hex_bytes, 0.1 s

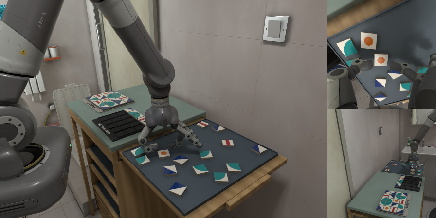R -16 481 724, 3 100 1, 98 -3 19, 41, tips 0 -33 158, 30 125 157, 0 31 160, -30 125 157. Base. Camera 1341, -1 41 91, 100 3 0

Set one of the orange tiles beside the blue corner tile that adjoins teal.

7FF7FE808800800800BA3800800800800800800800800800800800800800800800
